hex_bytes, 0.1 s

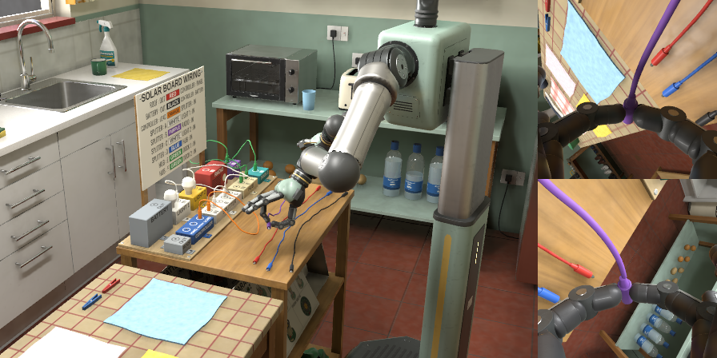R 164 823 2214, -28 75 60, -34 -66 67, 5, tips 0 -14 129, 23 77 146, 0 9 131, -23 78 145. L 4 829 1705, -58 73 -35, 75 65 12, 5, tips 0 14 129, 23 -77 146, 0 -9 131, -23 -81 144. Base. Camera 947, 0 37 93, 100 -1 0

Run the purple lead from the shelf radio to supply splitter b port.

8F385C8257FC8658C1FFE8008008008008008008008008008008008008807D67EC7B887574FFFF80080080080080080080080080080080E808800800800
